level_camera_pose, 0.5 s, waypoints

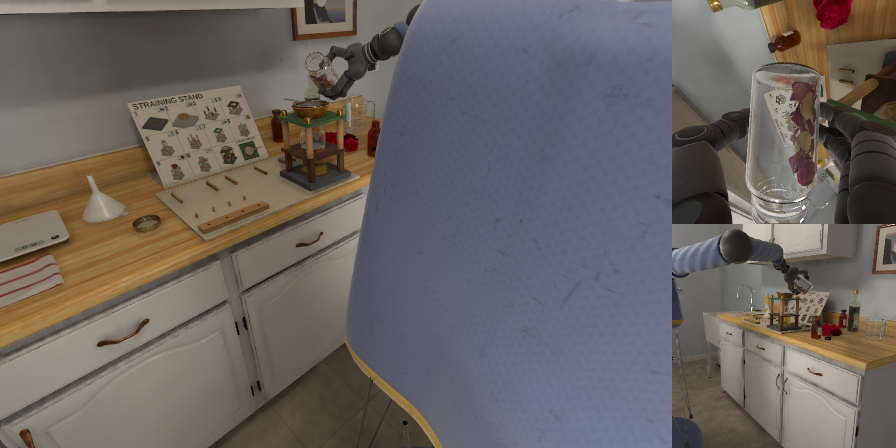R -41 196 1277, -76 43 48, 7 80 -60, 75, tips 0 -49 176, 15 50 178, -15 47 178. Base. Camera 1426, -1 52 86, 100 2 0
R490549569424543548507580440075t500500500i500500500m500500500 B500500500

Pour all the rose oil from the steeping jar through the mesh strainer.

R490550568415547525496540409060t500536491i500469494m500469493
